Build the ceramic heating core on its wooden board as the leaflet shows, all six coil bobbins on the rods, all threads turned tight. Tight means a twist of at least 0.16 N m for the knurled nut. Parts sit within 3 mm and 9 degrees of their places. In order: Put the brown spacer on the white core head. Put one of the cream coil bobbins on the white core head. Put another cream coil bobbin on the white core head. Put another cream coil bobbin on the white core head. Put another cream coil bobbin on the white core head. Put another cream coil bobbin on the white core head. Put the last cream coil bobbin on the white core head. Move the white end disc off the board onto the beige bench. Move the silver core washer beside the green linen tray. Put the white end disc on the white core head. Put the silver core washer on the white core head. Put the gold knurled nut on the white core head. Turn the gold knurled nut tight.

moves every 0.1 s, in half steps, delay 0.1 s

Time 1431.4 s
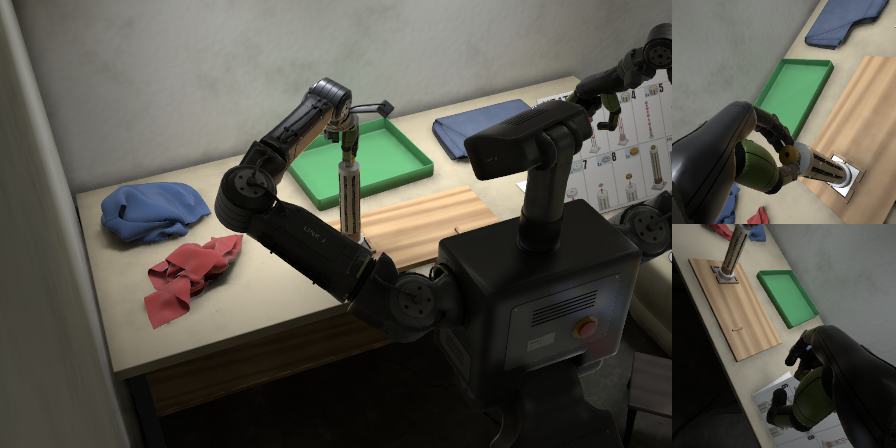C538 R617712592500600500417500556019t517523607i517570608m507543574r490540566l478539559e688713557 L496729598499600500468500405019t516471624i523436625m506437624r490457557l478458552e452694510

L498502499498602499500t500485496i500505499m500505499r500500499
L498502499498606499500l501500499
L501500498498604499500t500487497r500499499
L502502497500588497500t500488497
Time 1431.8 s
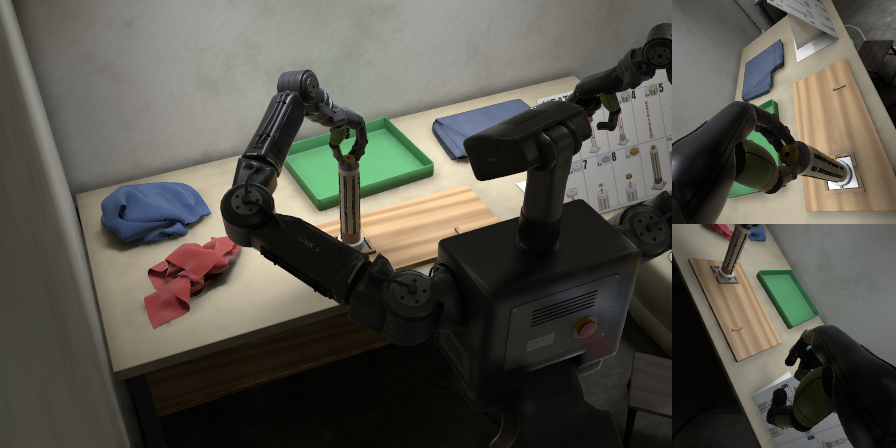C538 R617712592500600500417500556019t517523607i517570608m507543574r490540566l478539559e688713557 L495729598499600501412499453018t517469624i524436625m506437625r490457556l478458551e455706522

L502502497498566499500t499490497i499504499m500504498
L502500497497536500500t499492498m500503499
Lt499494498i499502499m500502499
Li499502500r500501501l500500501
